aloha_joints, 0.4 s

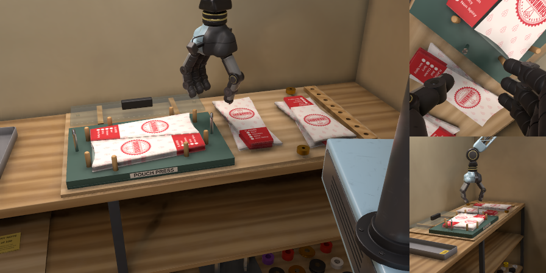R joints -27 39 13 98 -11 44 -8, 614 424 134, 0 1 -100, 59 81 1, 71, tips 0 -48 176, 30 46 178, 0 46 178, -30 46 178. Torso joints 569. Camera -432 396 582, 87 4 -49, 4 -100 -1
[-0.479, 0.684, 0.233, 1.703, -0.195, 0.770, -0.141, 0.47, 0.000, -0.048, 0.176, 0.030, 0.046, 0.178, 0.000, 0.046, 0.178, -0.030, 0.046, 0.178, 0.569]

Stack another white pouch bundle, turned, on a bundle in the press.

[-0.211, 0.642, 0.335, 1.811, -0.291, 0.737, -0.657, 0.46, 0.000, -0.048, 0.176, 0.030, 0.046, 0.178, 0.000, 0.046, 0.178, -0.030, 0.046, 0.178, 0.569]
